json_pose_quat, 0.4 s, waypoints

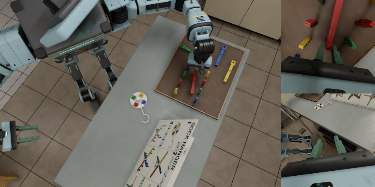R 458 -314 171, 11 81 -58, 99 -13 0, 37. L 461 510 49, 3 0 -100, -65 -76 -2, 21. Base. Camera 846 37 1058, -36 14 -92, 43 90 -4
{"right": {"position": [0.458, -0.314, 0.171], "rotation": [0.302, -0.669, -0.585, -0.345], "gripper": 0.037}, "left": {"position": [0.461, 0.510, 0.049], "rotation": [0.005, -0.939, 0.344, -0.016], "gripper": 0.021}, "base": [0.000, 0.000, 0.000]}

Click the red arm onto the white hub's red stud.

{"right": {"rotation": [0.299, -0.672, -0.583, -0.345]}, "left": {"position": [0.472, 0.465, 0.126], "rotation": [0.005, -0.941, 0.338, -0.020], "gripper": 0.000}}
